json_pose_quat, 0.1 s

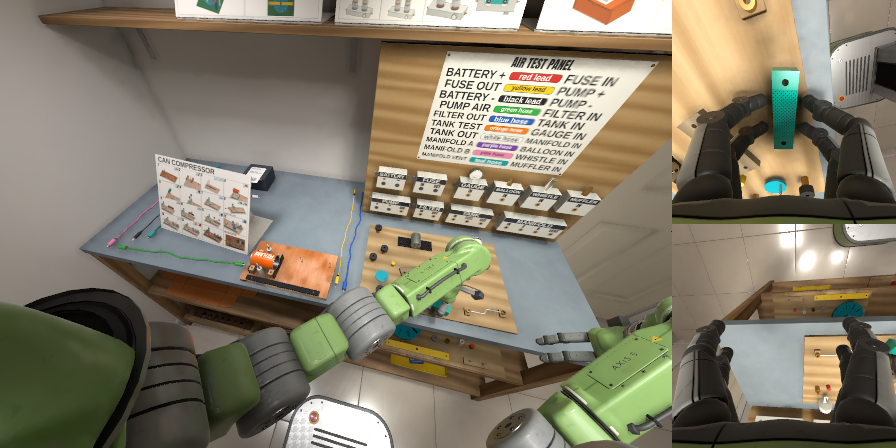R 358 -494 148, 8 -9 -99, 4 100 -8, 126, tips 18 -74 147, 18 74 147, -18 74 147, -18 -74 147. L 480 -211 35, 0 0 -100, -96 29 0, 38, tips 19 27 146, 18 -26 146, -18 -27 146, -18 27 147. Base. Camera 110 15 739, 65 15 -74, 23 -97 0
{"right": {"position": [0.358, -0.494, 0.148], "rotation": [0.042, 0.020, 0.998, -0.043], "gripper": 0.126, "thumb": [0.018, -0.074, 0.147], "index": [0.018, 0.074, 0.147], "middle": [-0.018, 0.074, 0.147], "ring": [-0.018, -0.074, 0.147]}, "left": {"position": [0.480, -0.211, 0.035], "rotation": [0.001, 0.596, -0.803, 0.000], "gripper": 0.038, "thumb": [0.019, 0.027, 0.146], "index": [0.018, -0.026, 0.146], "middle": [-0.018, -0.027, 0.146], "ring": [-0.018, 0.027, 0.147]}, "base": [0.000, 0.000, 0.000]}

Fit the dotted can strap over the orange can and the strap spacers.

{"left": {"position": [0.480, -0.210, 0.035], "gripper": 0.028, "thumb": [0.019, 0.022, 0.146], "index": [0.018, -0.021, 0.146], "middle": [-0.018, -0.022, 0.146], "ring": [-0.018, 0.022, 0.147]}}
